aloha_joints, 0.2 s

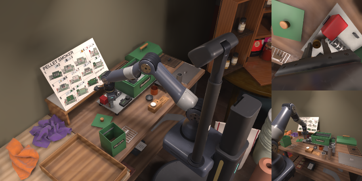R joints -17 58 62 0 60 -45, 605 169 63, 0 0 -100, 88 -47 0, 34. Torso joints 507. Base. Camera -396 919 1278, 53 -52 -66, -71 -71 -1
[-0.302, 1.013, 1.080, -0.003, 1.049, -0.783, 0.31, 0.507, 0.000, 0.000, 0.000]

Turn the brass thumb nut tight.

[-0.303, 1.013, 1.080, -0.004, 1.049, -1.235, 0.31, 0.507, 0.000, 0.000, 0.000]
